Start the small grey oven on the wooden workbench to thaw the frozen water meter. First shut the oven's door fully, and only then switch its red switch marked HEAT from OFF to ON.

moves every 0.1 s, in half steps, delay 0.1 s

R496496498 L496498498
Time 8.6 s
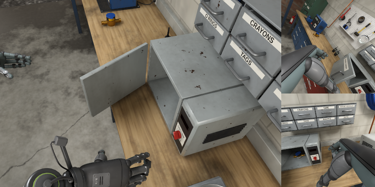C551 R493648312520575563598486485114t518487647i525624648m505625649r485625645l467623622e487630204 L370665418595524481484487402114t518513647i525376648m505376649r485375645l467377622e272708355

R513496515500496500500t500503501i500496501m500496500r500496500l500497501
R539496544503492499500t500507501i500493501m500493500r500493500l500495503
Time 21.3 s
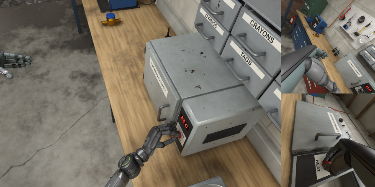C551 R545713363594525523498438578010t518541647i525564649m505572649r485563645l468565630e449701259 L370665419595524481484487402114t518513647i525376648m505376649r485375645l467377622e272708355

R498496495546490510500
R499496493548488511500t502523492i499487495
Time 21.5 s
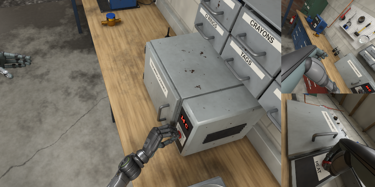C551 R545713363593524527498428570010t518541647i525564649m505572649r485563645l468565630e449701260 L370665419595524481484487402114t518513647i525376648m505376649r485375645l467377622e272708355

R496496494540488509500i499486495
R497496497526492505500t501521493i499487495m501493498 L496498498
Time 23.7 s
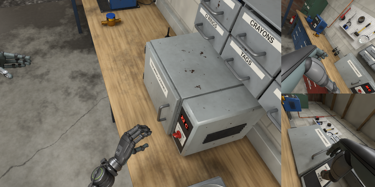C551 R511713359585530543496421562065t517515648i525596649m505598649r485594645l467599630e431713243 L370665419595524481484487402114t518513647i525376648m505376649r485375645l467377622e272708355

R474490495m500501500l500503500
Rm500499500
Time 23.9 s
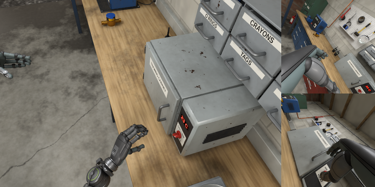C551 R508713359584531544498420560071t517512648i525599649m505601649r485599645l467601630e428715241 L370665419595524481484487402114t518513647i525376648m505376649r485375645l467377622e272708355

R495494498502500501500
hold
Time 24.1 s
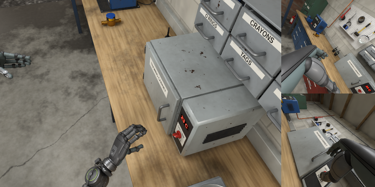C551 R507712359584531544498420560071t517511648i525600649m505600649r485600645l467603630e427715241 L370665419595524481484487402114t518513647i525376648m505376649r485375645l467377622e272708355

hold
hold
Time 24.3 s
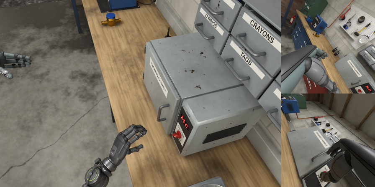C551 R507712358584531544498420560071t517511648i525600649m505600649r485600645l467603630e427715241 L370665419595524481484487402114t518513647i525376648m505376649r485375645l467377622e272708355

hold
hold
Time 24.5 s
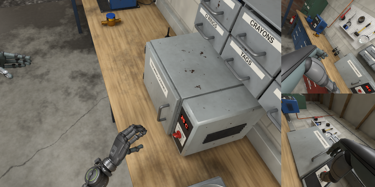C551 R507712358584531544498420560071t517511648i525600649m505600649r485600645l467603630e427715241 L370665419595524481484487402114t518513647i525376648m505376649r485375645l467377622e272708355

hold
hold
hold
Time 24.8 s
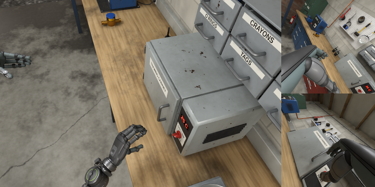C551 R507712358584531544498420560071t517511648i525600649m505600649r485600645l467603630e427715241 L370665419595524481484487402114t518513647i525376648m505376649r485375645l467377622e272708355

hold
hold
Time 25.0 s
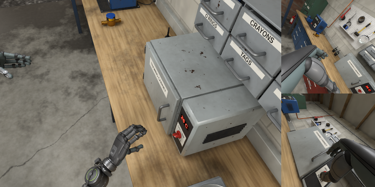C551 R507712358584531544498420560071t517511648i525600649m505600649r485600645l467603630e427715241 L370665419595524481484487402114t518513647i525376648m505376649r485375645l467377622e272708355

hold
hold
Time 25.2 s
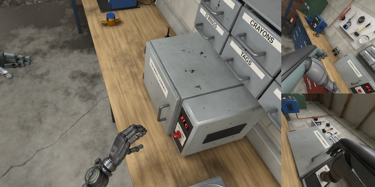C551 R507712358584531544498420560071t517511648i525600649m505600649r485600645l467603630e427715241 L370665419595524481484487402114t518513647i525376648m505376649r485375645l467377622e272708355

hold
hold
hold
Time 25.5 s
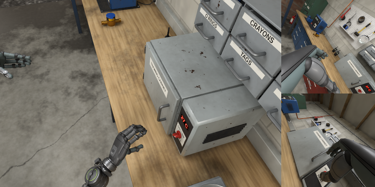C551 R507712358584531544498420560071t517511648i525600649m505600649r485600645l467603630e427715241 L370665419595524481484487402114t518513647i525376648m505376649r485375645l467377622e272708355

done
